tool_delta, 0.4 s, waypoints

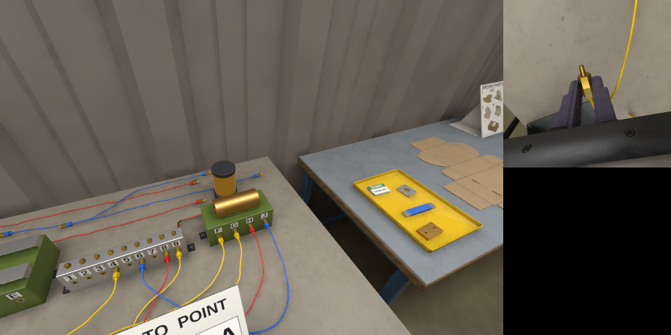R -521 512 40, -1 100 -1, -19 0 98, 15. Base. Camera 631, 0 61 79, 100 0 0

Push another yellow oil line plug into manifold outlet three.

R439557498499501552485 B500500500
